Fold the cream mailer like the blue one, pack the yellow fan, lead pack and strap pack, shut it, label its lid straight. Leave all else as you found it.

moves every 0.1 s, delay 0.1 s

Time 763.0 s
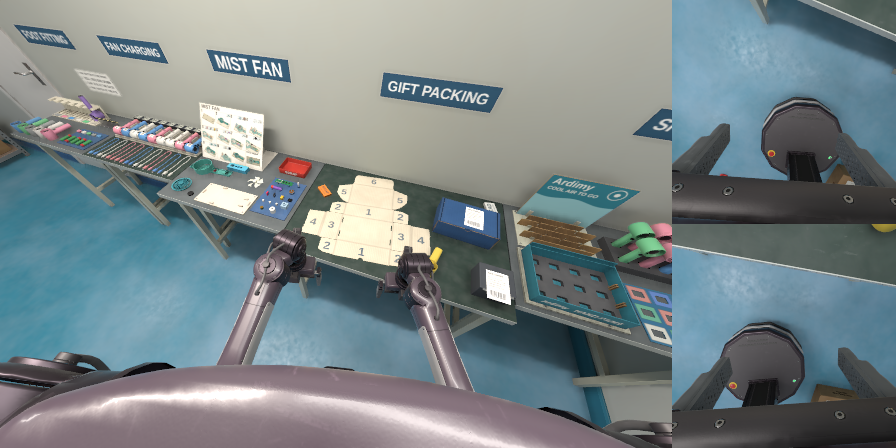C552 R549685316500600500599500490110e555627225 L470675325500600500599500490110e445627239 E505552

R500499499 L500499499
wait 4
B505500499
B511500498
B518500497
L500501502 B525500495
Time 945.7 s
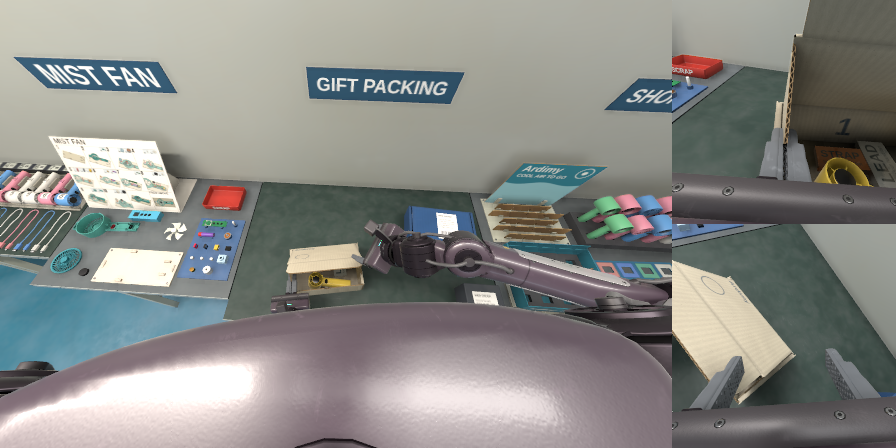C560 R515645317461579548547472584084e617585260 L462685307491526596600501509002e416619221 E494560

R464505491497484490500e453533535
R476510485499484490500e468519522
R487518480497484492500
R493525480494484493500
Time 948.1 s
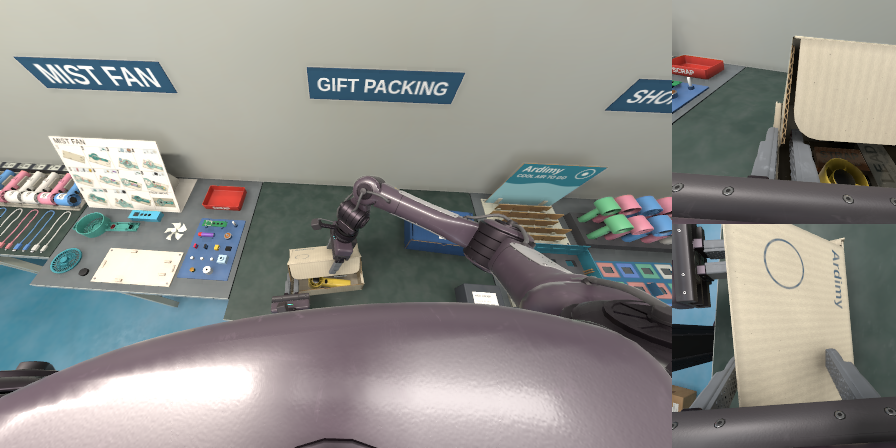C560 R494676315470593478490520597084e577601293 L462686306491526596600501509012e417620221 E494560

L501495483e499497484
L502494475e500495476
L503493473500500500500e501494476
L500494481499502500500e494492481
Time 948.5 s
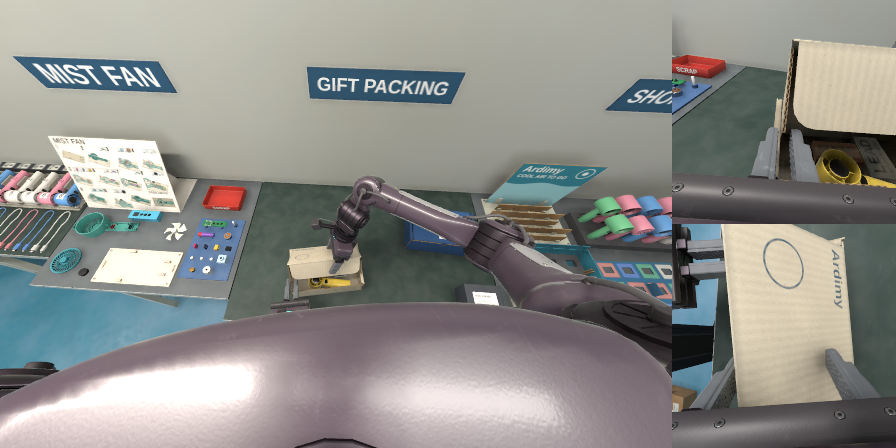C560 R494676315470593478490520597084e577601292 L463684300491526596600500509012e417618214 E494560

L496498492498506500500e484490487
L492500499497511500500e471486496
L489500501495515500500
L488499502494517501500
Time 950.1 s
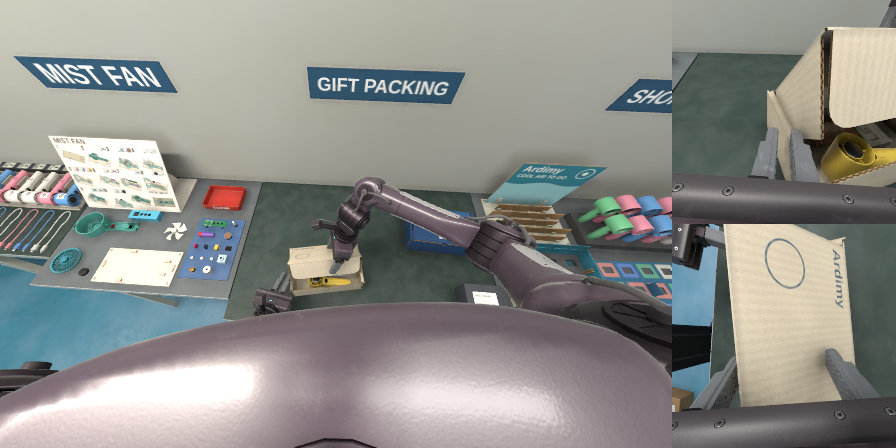C560 R495677315470593481491517598084e578601292 L458688307523537590597500475012e397608219 E494560

R502513492511500501500
R502511491509500501500
R502510488507500501500
R503509486
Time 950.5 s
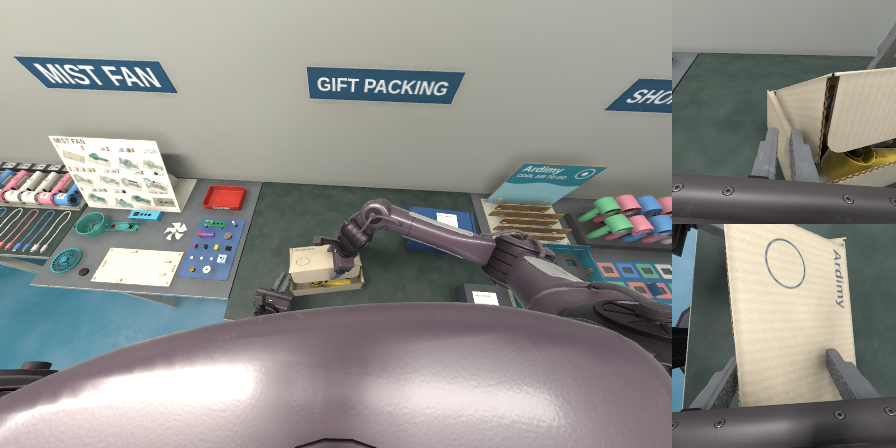C560 R495681313467595499491498600085e586603285 L457688307523537590597500475012e397608219 E494560

R503508484498499499500
R502509484494499499500
R502511485492499499500
R502512488492499499500
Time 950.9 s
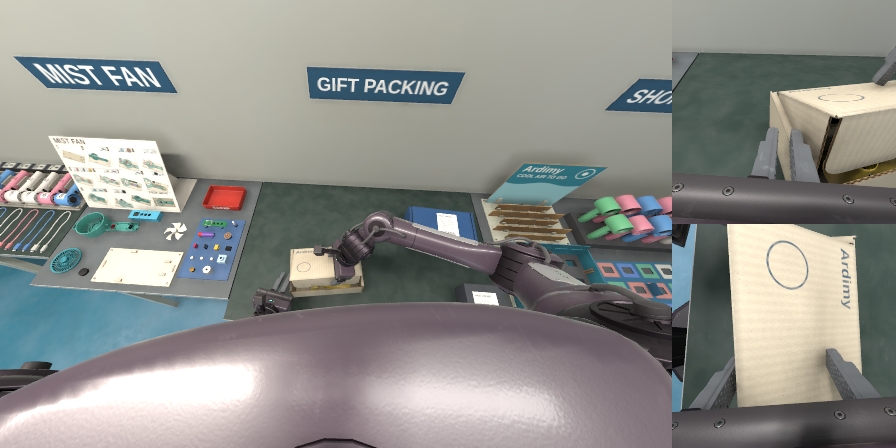C560 R495683309468595501491496599085e587604282 L457688307523537590597500475012e397608219 E494560

R502515490492500500500
R502519490490500499500
R502522491489499498500
R502522491488499498500
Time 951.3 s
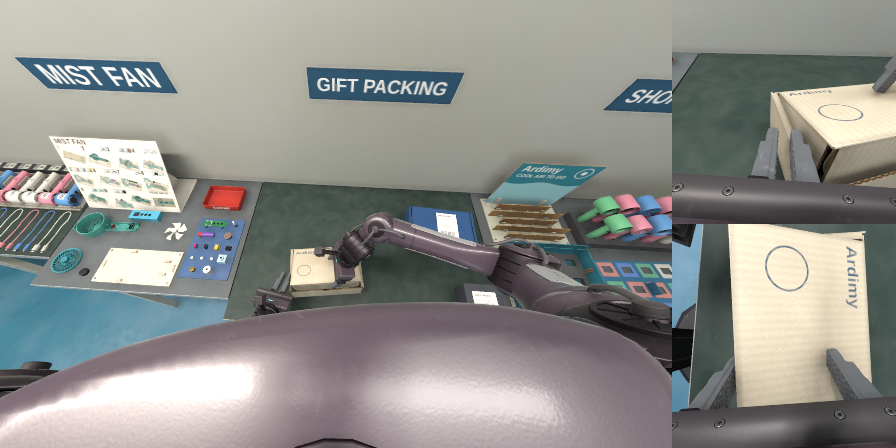C560 R495685308467594498491499600087e586605283 L457688308523537590597501475012e397608220 E494560

hold
hold
hold
hold
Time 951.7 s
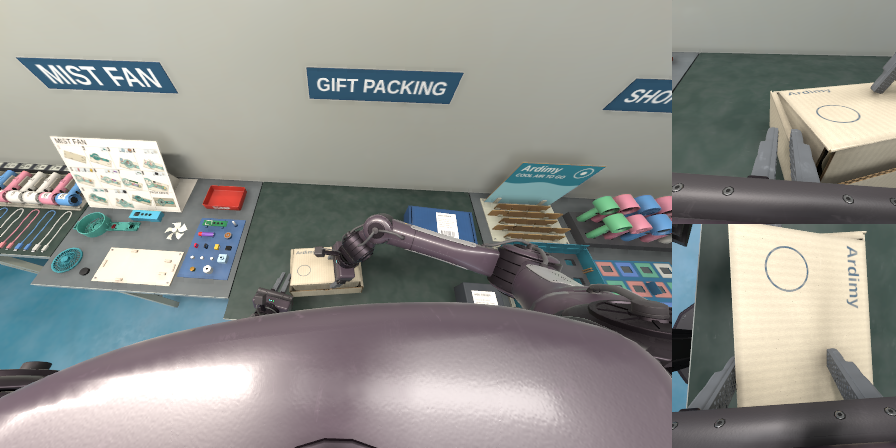C560 R495685309467594500491497600087e587605283 L457688308523537590597501475012e397608220 E494560

hold
hold
hold
hold
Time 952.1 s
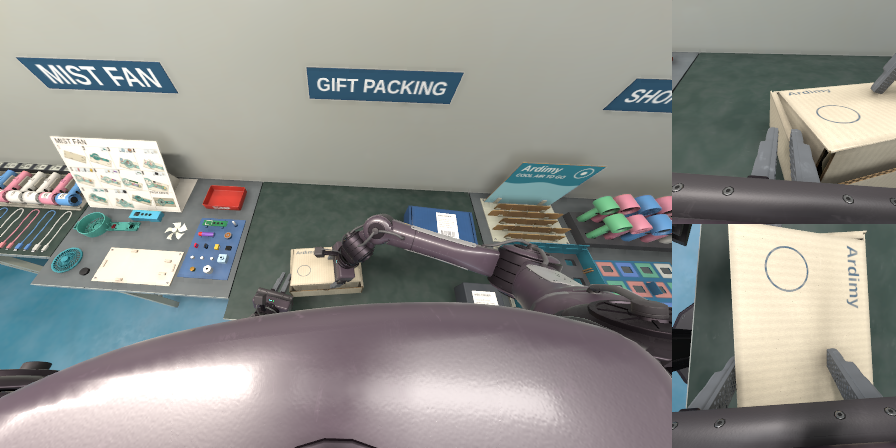C560 R495685309467594500491497600087e587605283 L457688308523537590597501475012e396608220 E494560

hold
hold
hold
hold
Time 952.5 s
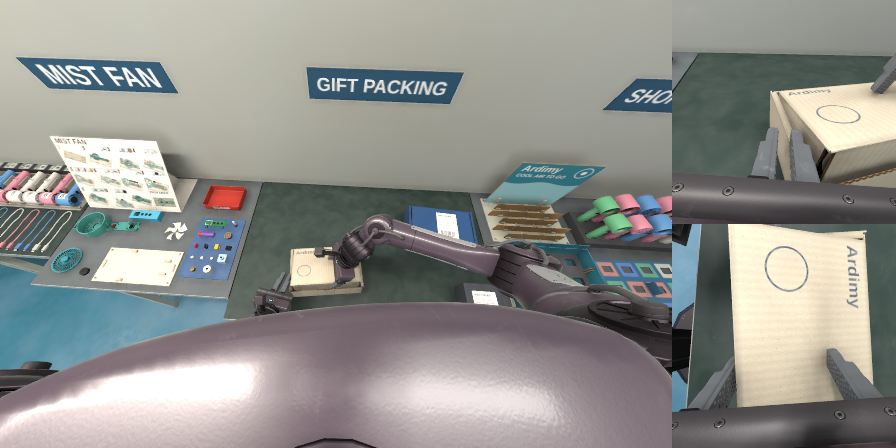C560 R495685309467594500491497600087e587605283 L457688308523537590597501475012e396608220 E494560

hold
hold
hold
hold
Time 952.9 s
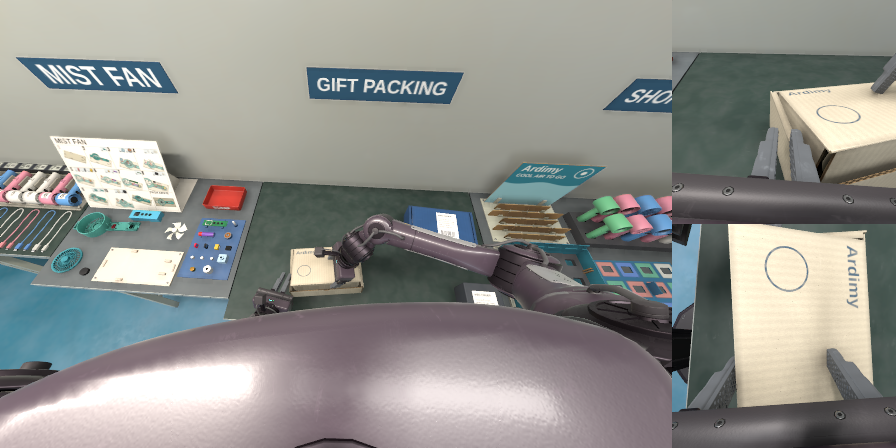C560 R495685309467594500491497600087e587605283 L457688308523537590597501475012e396608220 E494560

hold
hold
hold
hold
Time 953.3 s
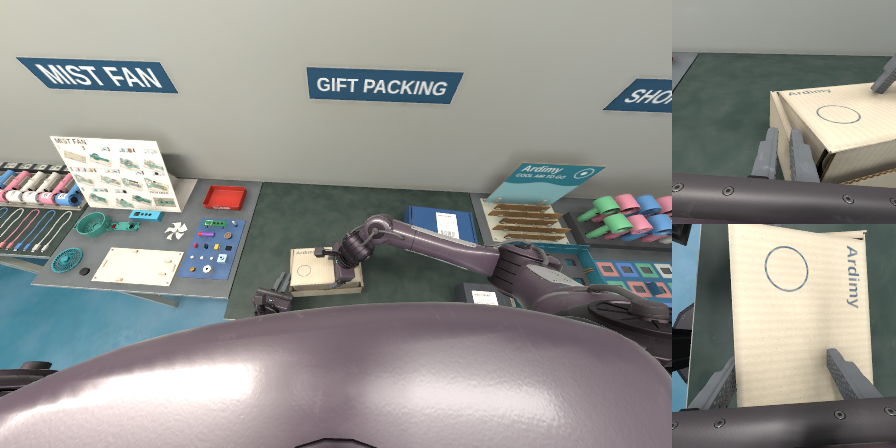C560 R495685309467594500491497600087e587605283 L457688308523537590597501475012e396608220 E494560

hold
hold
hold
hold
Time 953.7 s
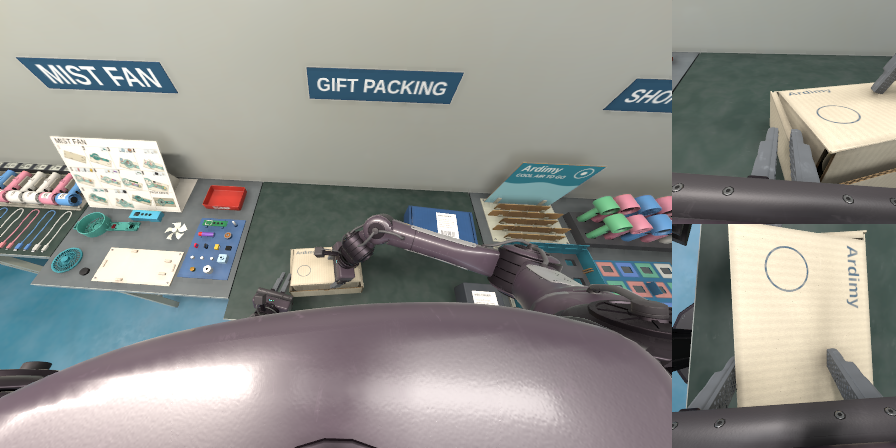C560 R495685309467594500491497600087e587605283 L457688308523537590597501475012e396608220 E494560

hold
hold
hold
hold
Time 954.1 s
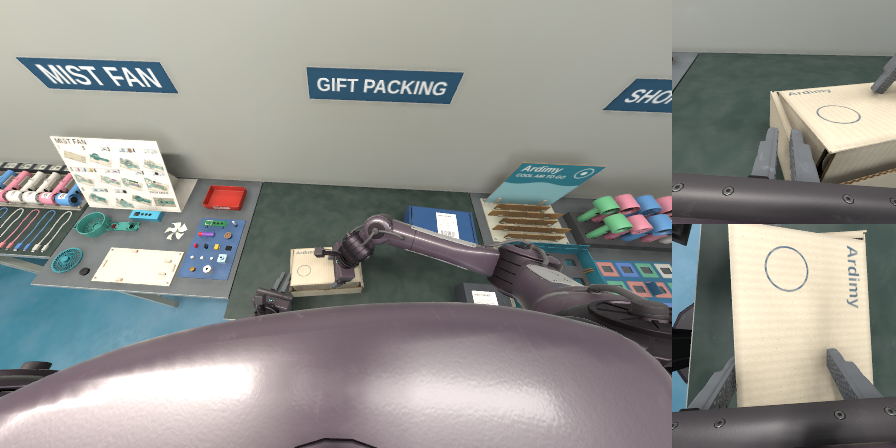C560 R495685309467594500491497600087e587605283 L457688308523537590597501475012e396608220 E494560

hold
R501513494491499498500
R501507496494500499500
R500501498494500500500
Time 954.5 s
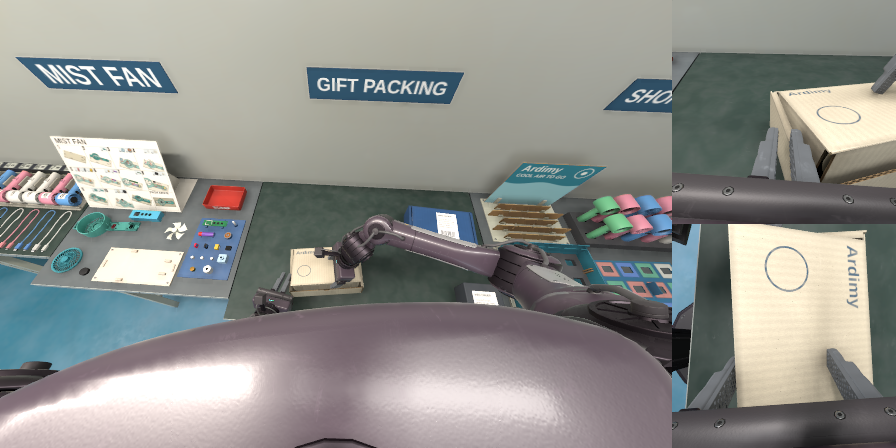C560 R495685308467594501491496600087e587605282 L457688307523537590597501475012e397608220 E494560

R500496500492500500500
R500492501489500499500
R500492502487500499500
R499492501488500500500
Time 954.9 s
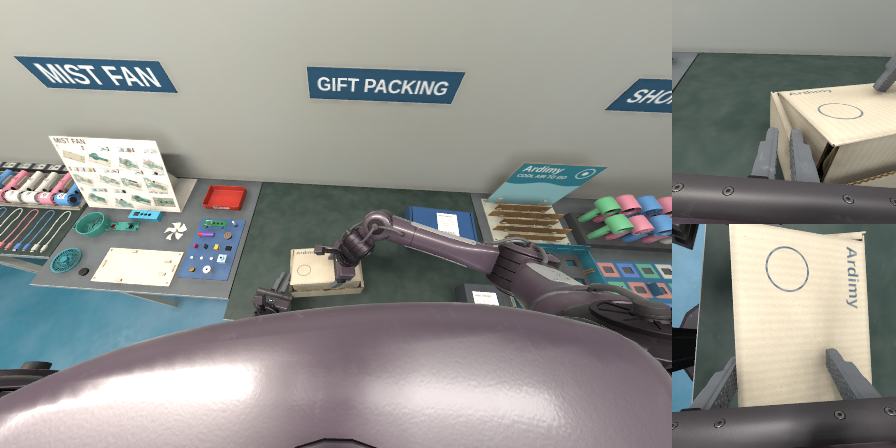C560 R495683308468594495491503600085e586604283 L457688307523537590597500475012e397608219 E494560

R500493499490500500500
R500495494494500500500 L500501499
R501496491
R501498491
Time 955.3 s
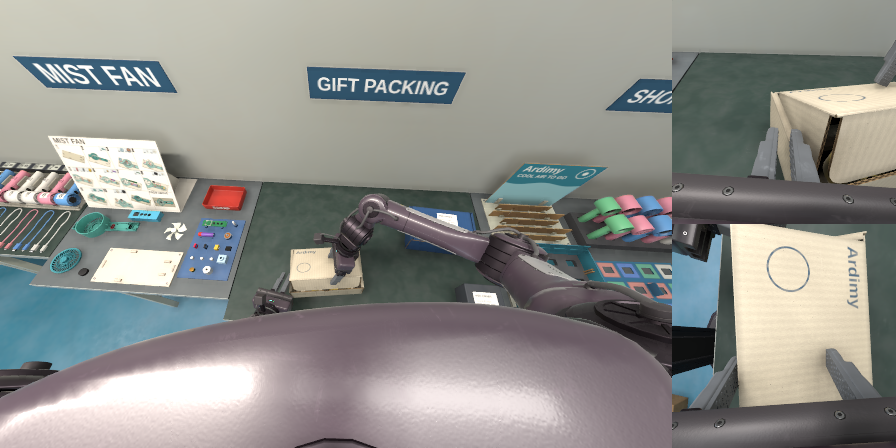C560 R495680308468593483492515598085e582603286 L458688307523537590597500475012e397608218 E494560

hold
R500500498499500500500
hold
R500501499
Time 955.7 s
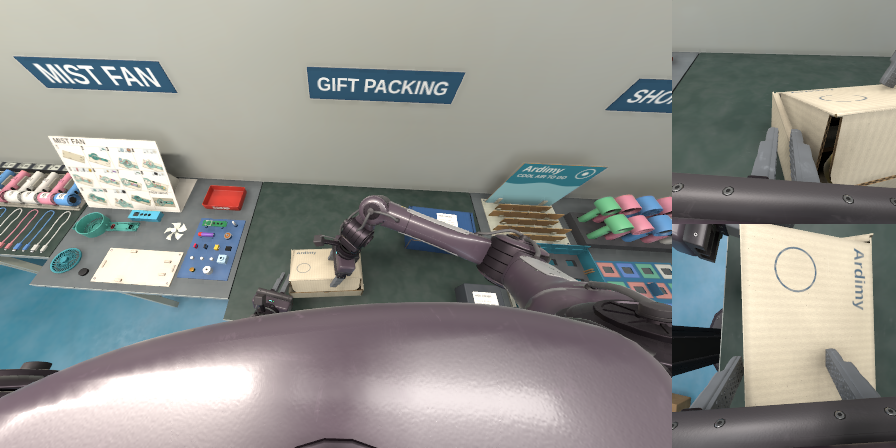C560 R495679306468593482491516598084e583604286 L457688307523537590597500475012e397608219 E494560

R500503498501500500500
R500506496503500500500
R501508495
R501509495501500501500
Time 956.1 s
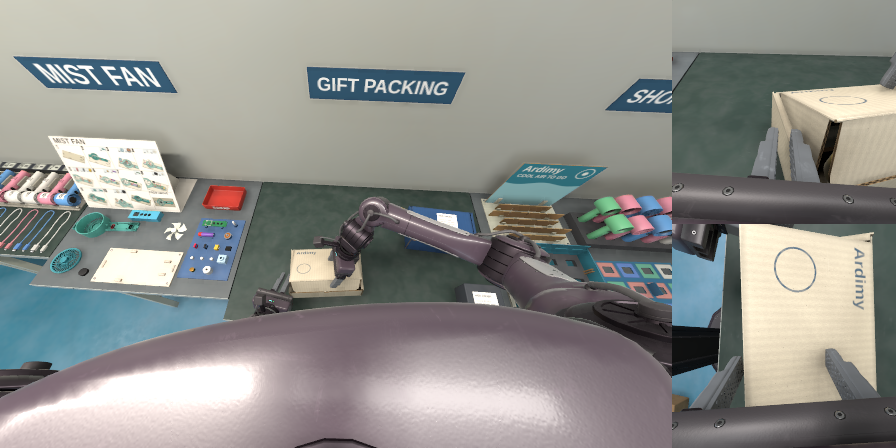C560 R495680306468594484492514599084e583604285 L457688307523537590597500475012e397608219 E494560

R501509496
R501508496501500500500
R501508496
R501509496502500500500
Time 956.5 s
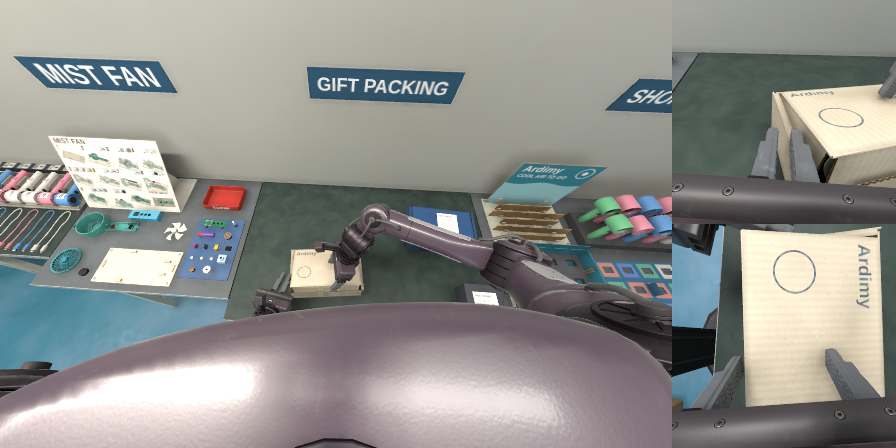C560 R495683304467594486491512599084e584605284 L457688307523537590597500475012e397608219 E494560

R501509497502500500500
R501508497502500500500
hold
hold
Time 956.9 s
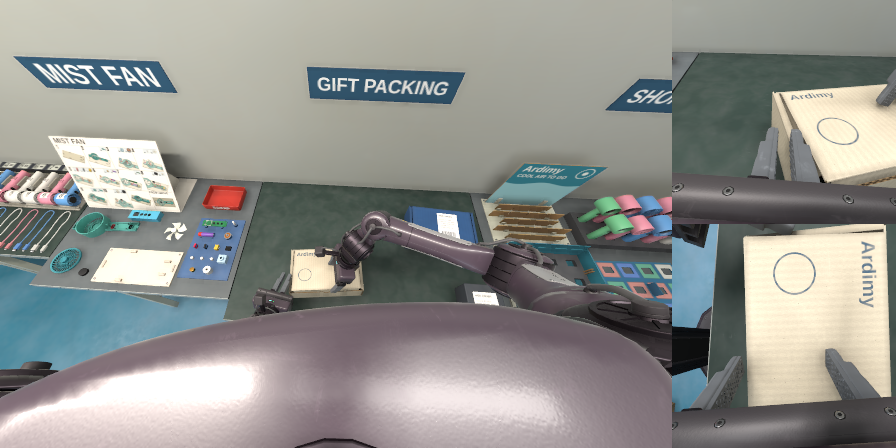C560 R495686304467594489492508599084e585605282 L457688307523537590597500475012e397608219 E494560

hold
R500504498
R500507498
R500508498500500500500
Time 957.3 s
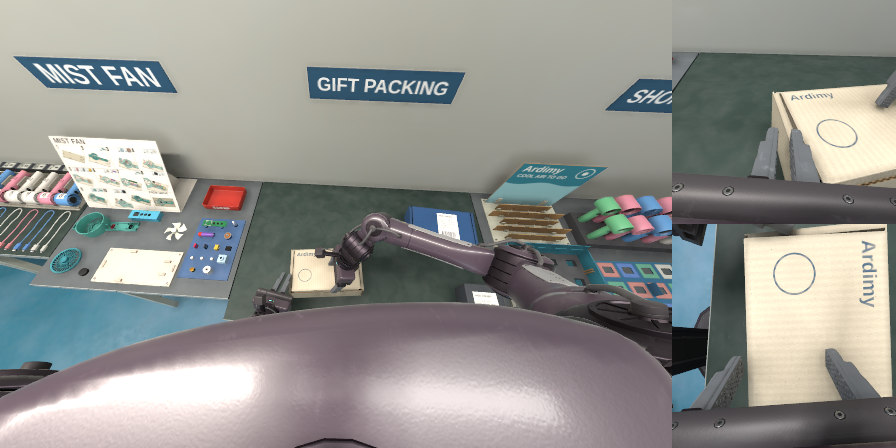C560 R495687304467594490492508599084e585606282 L457688307523537590597500475012e397608219 E494560

R500508498
R501508498
R501510498
hold
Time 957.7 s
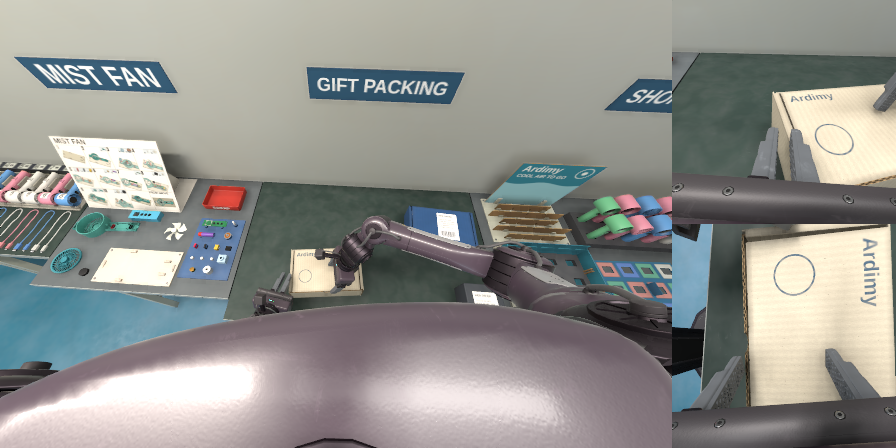C560 R495689304467594492492506599084e585606281 L457688307523537590597501475012e397608219 E494560

hold
R504497497497500499460
R509485495498500499500
R522476494502501499500
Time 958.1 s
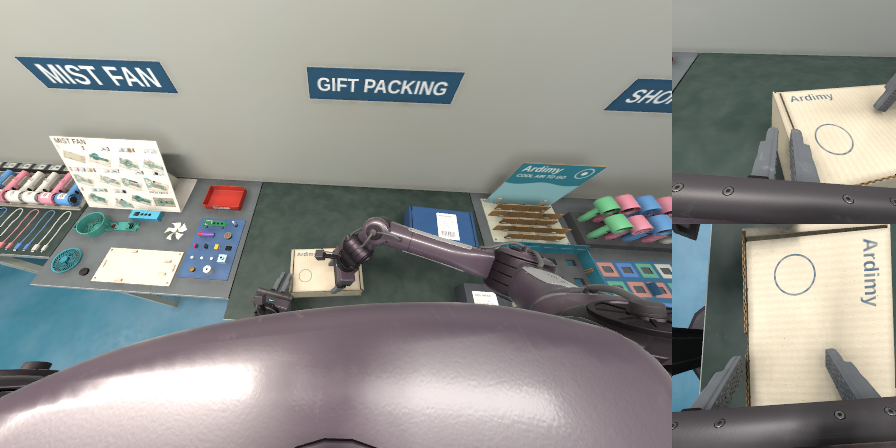C560 R496688304467594492492506599084e586606281 L458688307523537590597500475012e397608219 E494560

R536474491507502499500
R545478490511502499500
R549483489513502498500 L500499499
R549485490514503498500 L500490498499502500500
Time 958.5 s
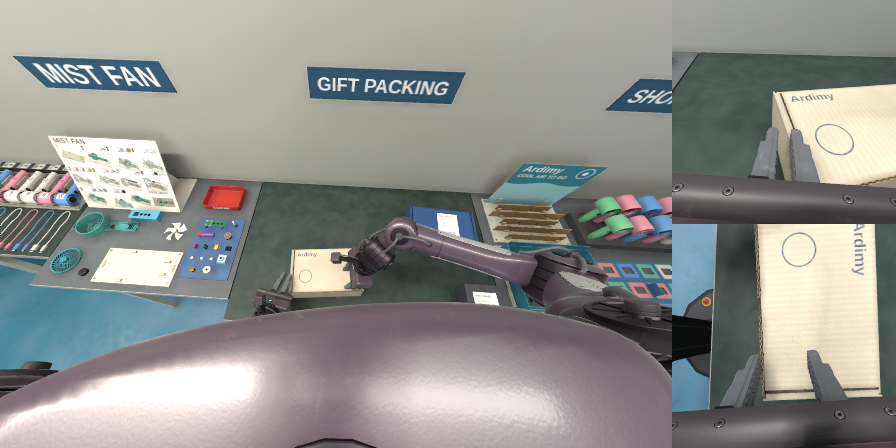C560 R510678300469595502494496600044e601599274 L457688307523537590597500475012e397608219 E494560

R548486490514503498500 L501479498498504500500
R548488488514502498500 L504474502494504501500
R547490486514502498500 L508474505489503501500
R544494484514503498500 L510480507486502501500
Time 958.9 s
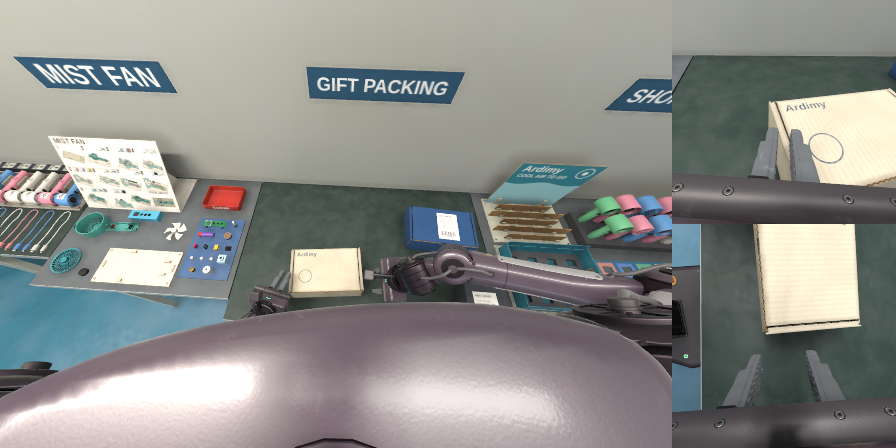C560 R534672295473593525497473596044e624574257 L459679307527543586596499471012e388601220 E494560

R540498483514503498500 L511487507486501501500e490491513
R540500481515503498500 L511491507486500502500e494495514
R542502479516503498500 L511492508485500502500
R544503477517503498500 L512491508484500501500
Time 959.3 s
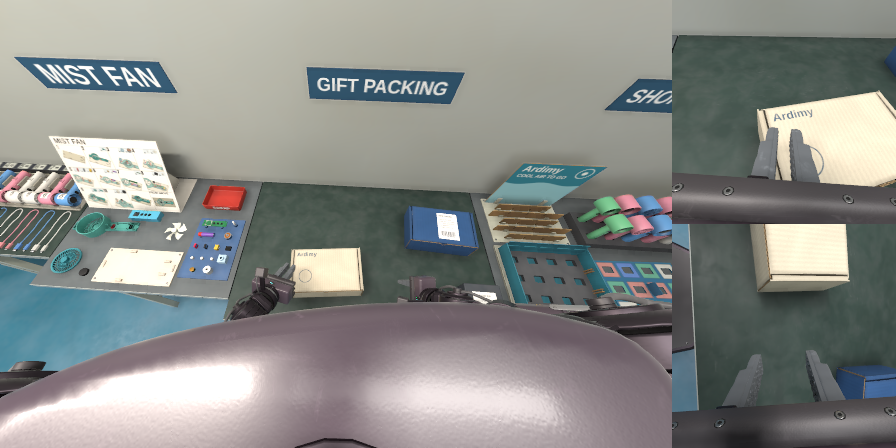C560 R549671288477588542500457590044e627563251 L463674310527560576595495470012e385598225 E494560

R545502476517504497500 L512491507484500501500
R545502475518504497500 L513491507484500502500
R544503474518504497500 L513490508484500502500
R543503475518503498500 L512491508484500502500
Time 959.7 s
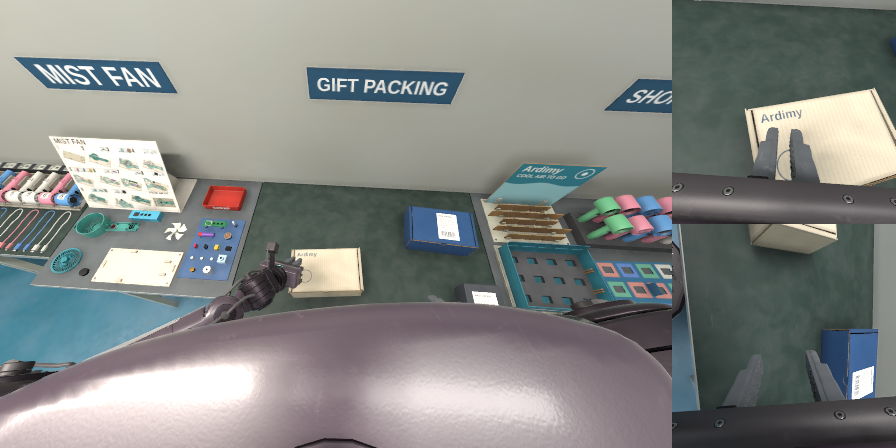C560 R569672277483575563502436577044e627564246 L469670314525577559596491472012e386599231 E494560

R540502477517503498500 L511492507484500502500
R536502479515503498500 L509493505486500502500
R529502482512503498500e493516471 L506495503490500501500
R524502485510503499500e493507461 L504497501493500500500
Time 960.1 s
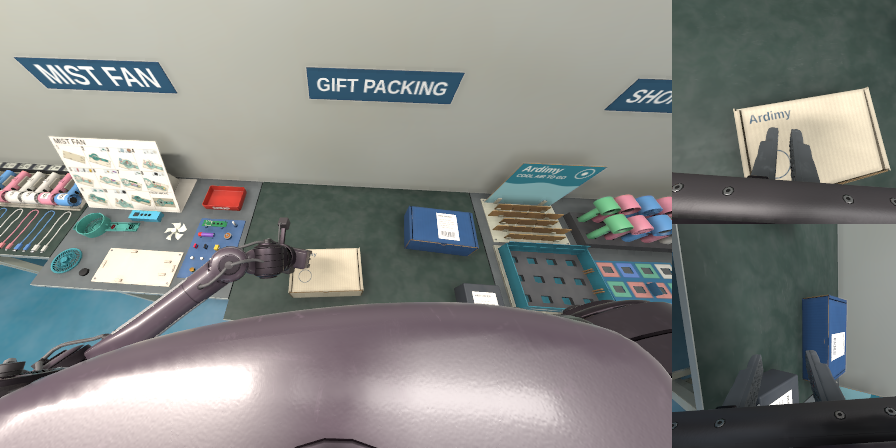C560 R587674267488558580502419559044e625574239 L473666318522589541596488475012e396609239 E494560

R523501485509503498500e491505458 L502498500495500500500
R527501483511502498500e486506453 L501498500496500500500
R535502480514503498500e475511443
R542502479515503497500e464519441
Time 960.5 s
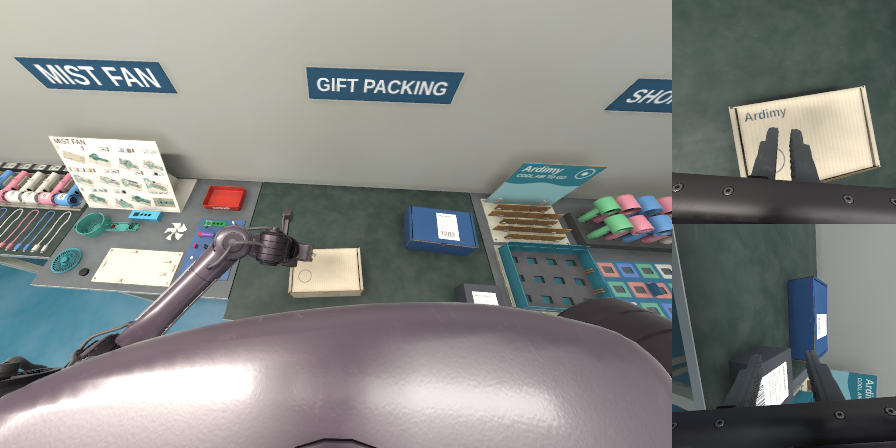C560 R601674259492542590502410543044e617578214 L475665319521592533596486477012e404613244 E494560

R543502483515503497500e454529450
R538504491513503497500e451537466
R523506505508503498500e467528485
R509506518504502499500e487513498
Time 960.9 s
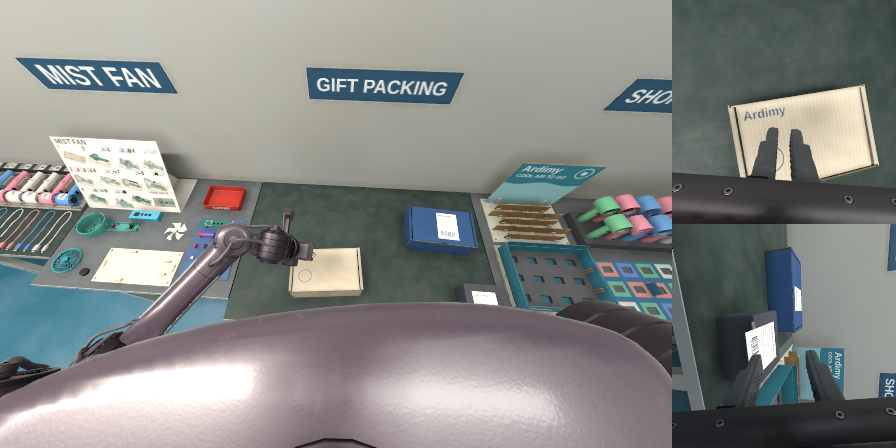C560 R618676254497523597499403523044e599591200 L475665319521592533596486476012e404613244 E494560

R503503517e498504501
hold
hold
hold
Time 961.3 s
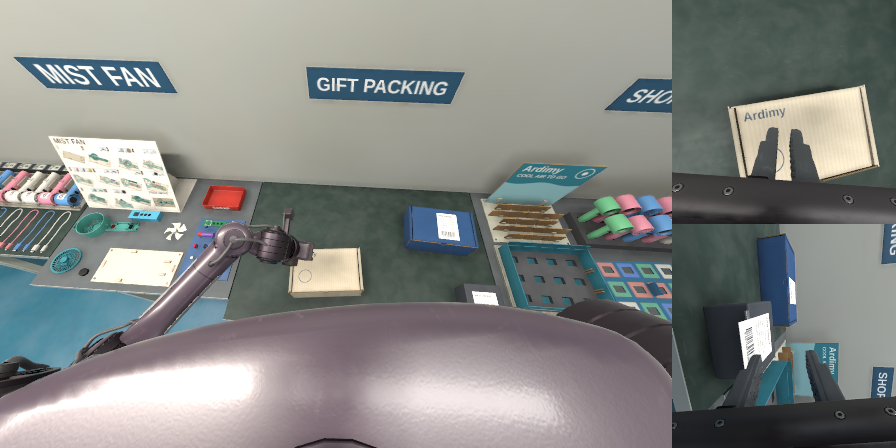C560 R619677258498521598499402521044e598591199 L475665319521592533596486477012e404613243 E494560

hold
hold
R498499500 L498500499
hold
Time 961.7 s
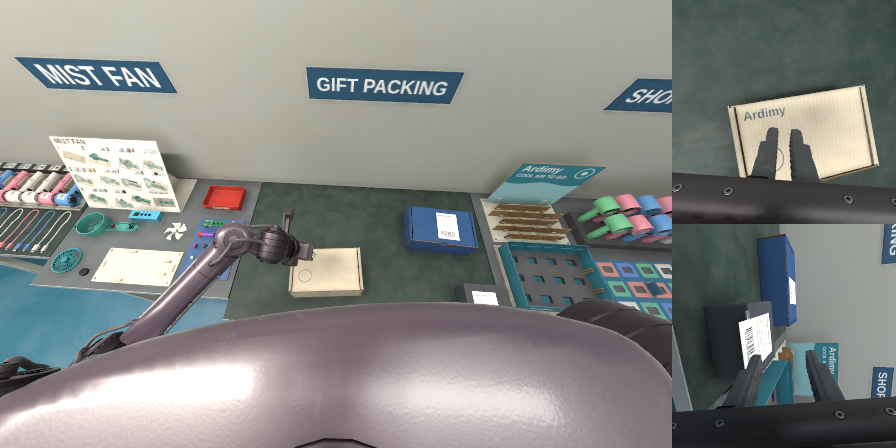C560 R619677259498521598499402521044e598591200 L475665319521592533596486476012e404613244 E494560

R498499499
hold
hold
hold
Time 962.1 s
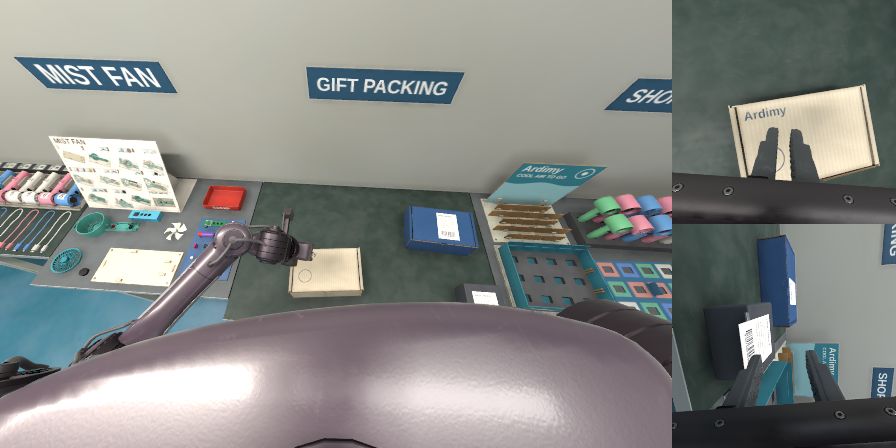C560 R619677259498521598499402521044e598591199 L475665319521592533596486476012e403613244 E494560

R500502499 L499502499
R499509499e499510500 L499509499e498508501
R499517500e500518500 L499518499e499517501
R499522500e499524501 L499523499e499521500
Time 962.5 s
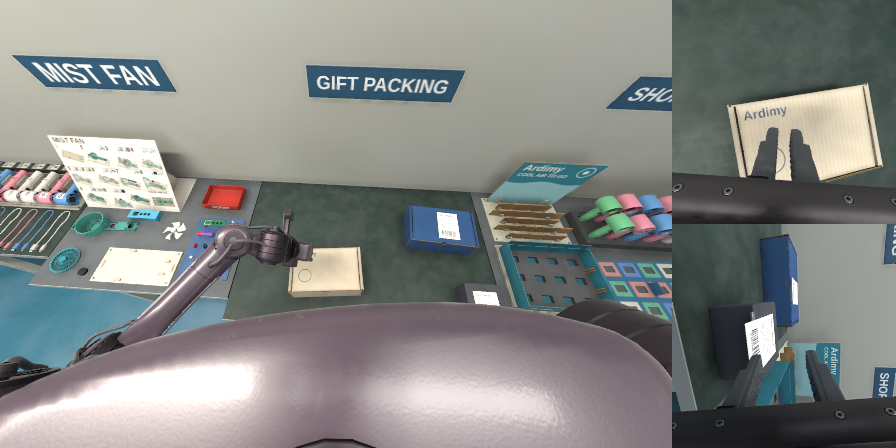C560 R619678259498521598499402521044e598591199 L475666319521592533596486477012e403612244 E494560

R499524499e496526501 L499524499e499520499
R499522499e498523500 L499522499e499520500
R500516499e503517499 L499517499e501521501
R500509499e506509499 L499510499e502518502
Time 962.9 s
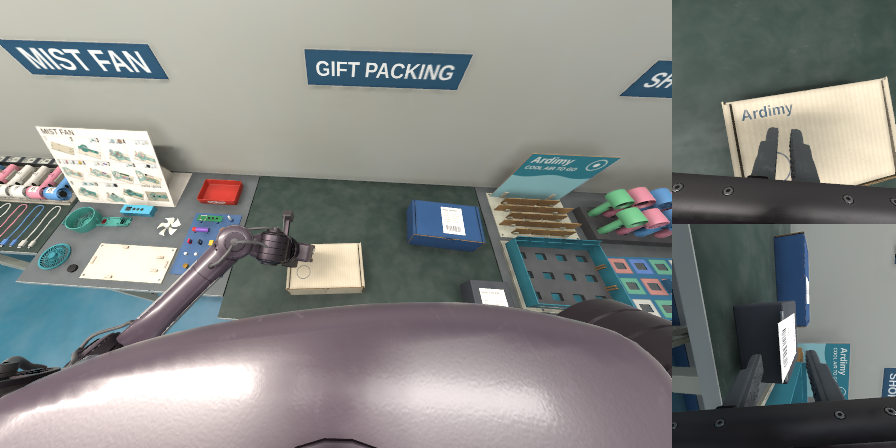C560 R619679259498521598499402521044e597592200 L475667319521592533596486476012e402612244 E494560

R499503499
hold
hold
hold
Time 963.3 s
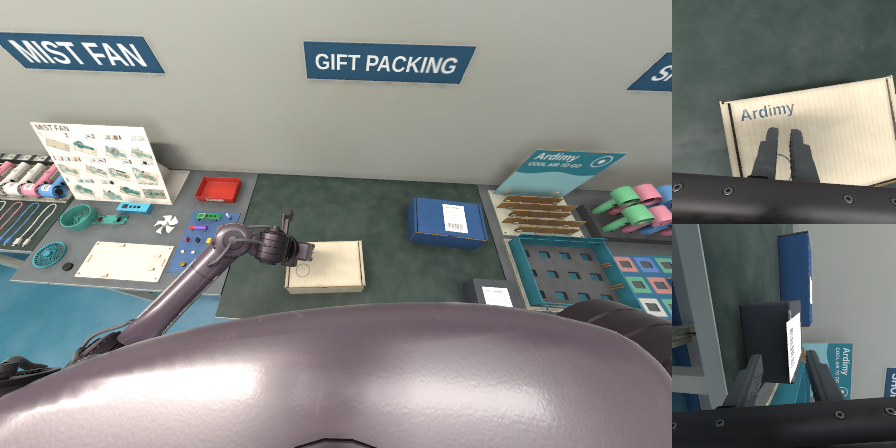C560 R619677258498521598499402521044e598591199 L475665319521592533596486476012e403613244 E494560

hold
R500500506 L499500500500500500524
R500501512500500501500e502498500
R499500515
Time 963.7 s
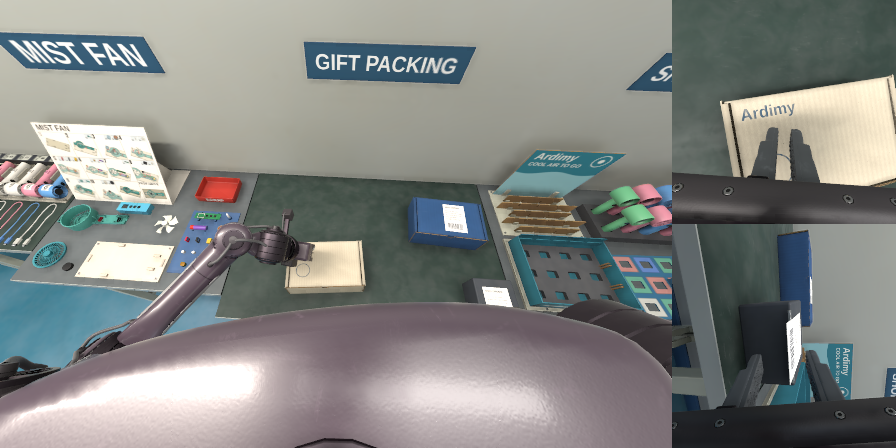C560 R619678261498521598499402521044e599591200 L475665319521592533596486476012e403613244 E494560

R498499514
R499500514
R499500512
R499499507
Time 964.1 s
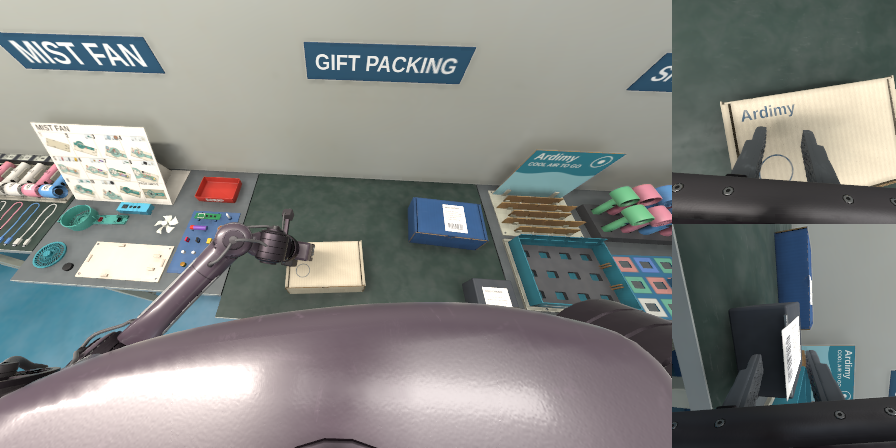C560 R619678267498521598500402521044e601590201 L475665319521592533596486477036e403613244 E494560

hold
hold
hold
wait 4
R499499499501500500460
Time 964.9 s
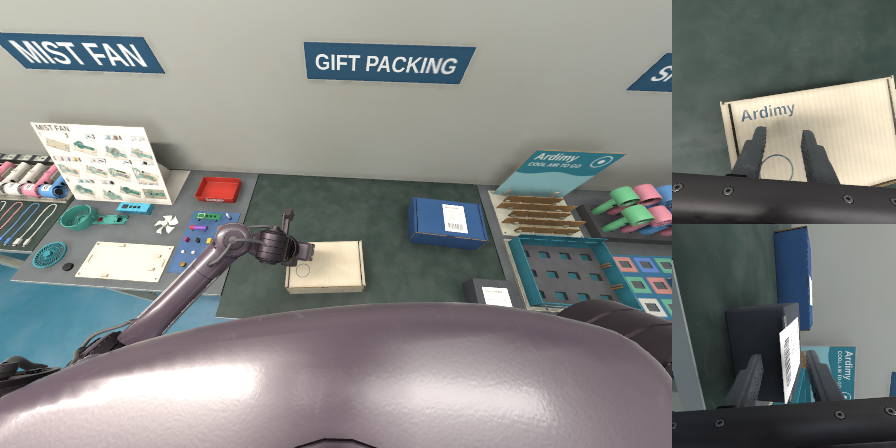C560 R619678268498521598500402521044e602590202 L475665319521592533596486476036e403613244 E494560

R499499499501500500460
R500499499500500500460
R500499499500500499460
hold
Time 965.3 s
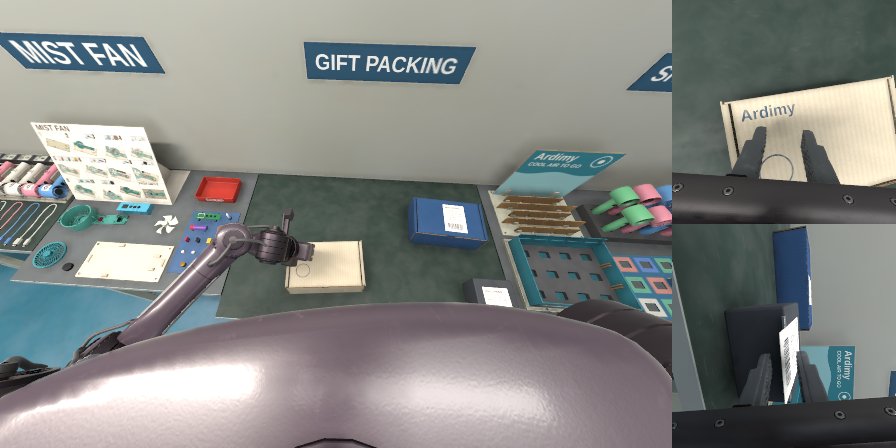C560 R619678268498521598500402521018e602590202 L475665319521592533596486476036e403613244 E494560

R499499499500500500500
hold
hold
hold
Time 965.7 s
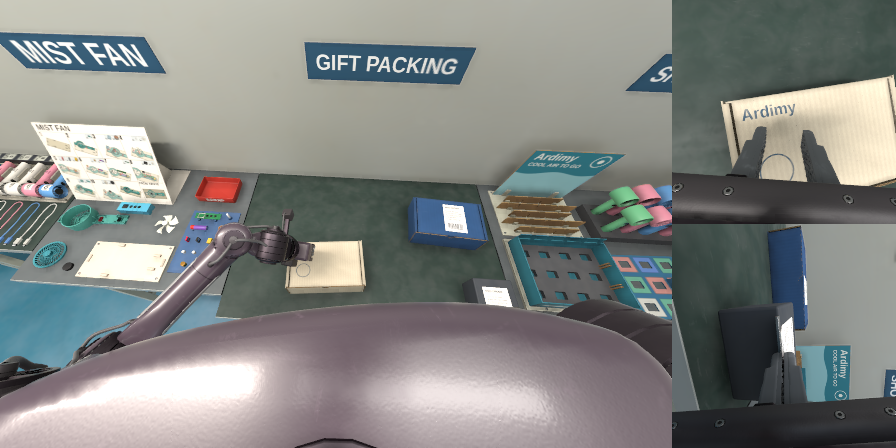C560 R619676269498518598500402518000e602590202 L475665319521592533596486476036e403613244 E494560

hold
R499501497 L500499499
R499494496
R499483491
